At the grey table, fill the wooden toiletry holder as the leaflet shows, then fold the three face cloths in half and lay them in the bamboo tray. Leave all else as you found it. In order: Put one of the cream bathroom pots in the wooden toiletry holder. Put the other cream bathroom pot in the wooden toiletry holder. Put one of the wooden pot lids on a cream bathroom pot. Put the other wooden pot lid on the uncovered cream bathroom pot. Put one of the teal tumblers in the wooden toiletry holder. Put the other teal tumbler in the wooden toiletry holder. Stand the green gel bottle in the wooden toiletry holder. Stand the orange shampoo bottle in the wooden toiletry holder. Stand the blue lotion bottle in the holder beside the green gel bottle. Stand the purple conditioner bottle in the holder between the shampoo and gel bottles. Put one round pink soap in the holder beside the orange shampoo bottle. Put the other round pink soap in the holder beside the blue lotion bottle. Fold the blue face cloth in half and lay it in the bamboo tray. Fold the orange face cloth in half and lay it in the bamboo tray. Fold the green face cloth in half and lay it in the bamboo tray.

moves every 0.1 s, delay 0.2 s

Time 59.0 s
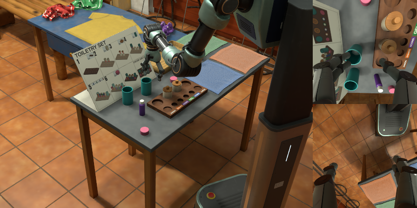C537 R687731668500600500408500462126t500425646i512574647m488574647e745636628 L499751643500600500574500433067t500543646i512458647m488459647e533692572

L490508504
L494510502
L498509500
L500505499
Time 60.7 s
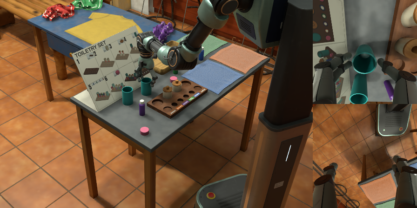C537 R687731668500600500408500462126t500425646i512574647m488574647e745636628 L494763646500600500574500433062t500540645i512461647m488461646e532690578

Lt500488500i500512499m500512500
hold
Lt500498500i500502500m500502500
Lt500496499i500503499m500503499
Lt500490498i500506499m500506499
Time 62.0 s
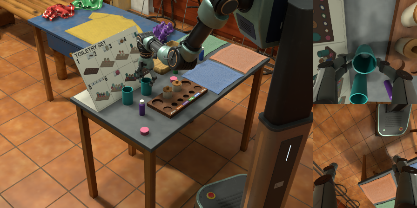C537 R687731668500600500408500462126t500425646i512574647m488574647e745636628 L494763646500600500574500433046t500532645i512469646m488469646e532690578

L500480498
L503481493
L506483487
L509490481500500500500
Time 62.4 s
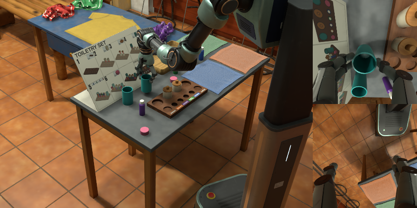C537 R687731668500600500408500462126t500425646i512574647m488574647e745636628 L494756646500600500574500433046t500532645i512469646m488469646e531691575

L511496477
L513499474
L513499474
L513500474
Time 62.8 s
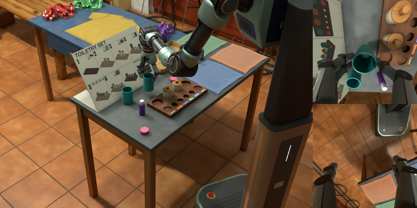C537 R687731668500600500408500462126t500425646i512574647m488574647e745636628 L499752636500600500574500433046t500532645i512469646m488469646e532694564

L512500476
L512500476
L511500478
L510502480
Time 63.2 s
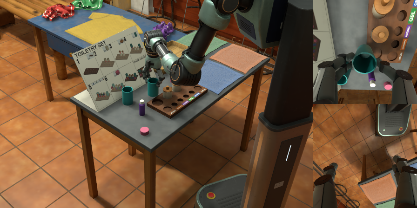C537 R687731668500600500408500462126t500425646i512574647m488574647e745636628 L504753627500600500574500433046t500532645i512469646m488469646e534695552

L508505484
L505509490
L502511496
L500507499
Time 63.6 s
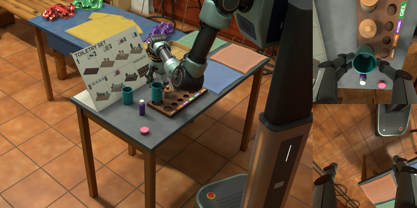C537 R687731668500600500408500462126t500425646i512574647m488574647e745636628 L508754619500600500574500433046t500532645i512469646m488469646e536694545

hold
hold
hold
hold
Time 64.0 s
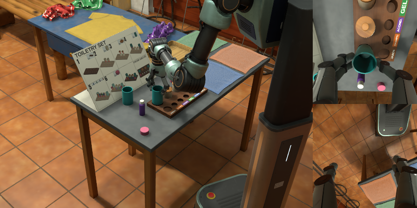C537 R687731668500600500408500462126t500425646i512574647m488574647e745636628 L508757619500600500574500433046t500532645i512469646m488469646e536695545

hold
L500501499
L500502500
L500502500
L500501499
L500501499
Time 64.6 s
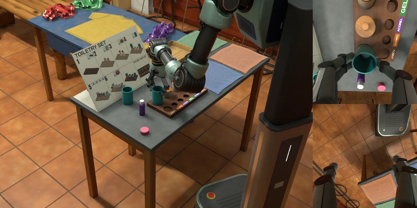C537 R687731668500600500408500462126t500425646i512574647m488574647e745636628 L508758619500600500574500433046t500532645i512469646m488469646e537695545

L500501499
L499501499
L499502499
L500502499
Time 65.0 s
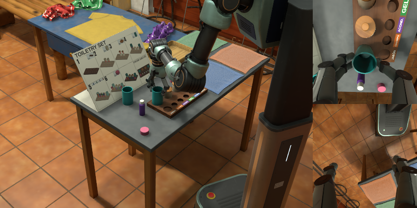C537 R687731668500600500408500462126t500425646i512574647m488574647e745636628 L508758619500600500574500433046t500532645i512469646m488469646e537695545

L500502499
L500502499
L500502499
L500501499
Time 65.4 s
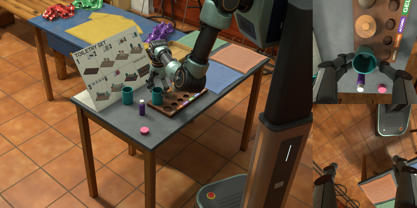C537 R687731668500600500408500462126t500425646i512574647m488574647e745636628 L508760619500600500574500433046t500532645i512469646m488469646e537695546

L500501499
L500502499
hold
L500501499
